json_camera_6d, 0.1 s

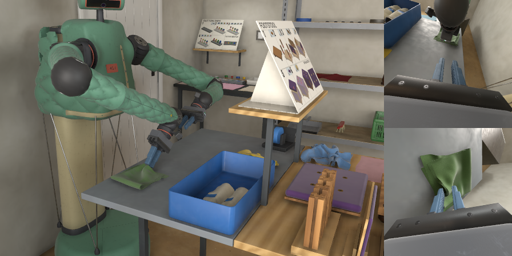R -163 136 1441, -39 86 -34, -39 -48 -78, 20. L -38 -10 1650, -45 59 -68, -88 -15 45, 18. Base. Camera 1385, 2 -96 -28
{"right": {"position": [-0.163, 0.136, 1.441], "rotation": [0.835, 0.171, -0.524, -0.393, -0.482, -0.783], "gripper": 0.020}, "left": {"position": [-0.038, -0.010, 1.650], "rotation": [-0.159, -0.796, -0.584, -0.881, -0.153, 0.448], "gripper": 0.018}, "base": [0.000, 0.000, 0.000]}

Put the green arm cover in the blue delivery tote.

{"right": {"position": [-0.154, 0.116, 1.453], "rotation": [0.835, 0.171, -0.523, -0.419, -0.421, -0.805], "gripper": 0.020}, "left": {"position": [-0.038, -0.010, 1.650], "rotation": [-0.160, -0.795, -0.585, -0.881, -0.153, 0.448], "gripper": 0.018}, "base": [0.000, 0.000, 0.000]}
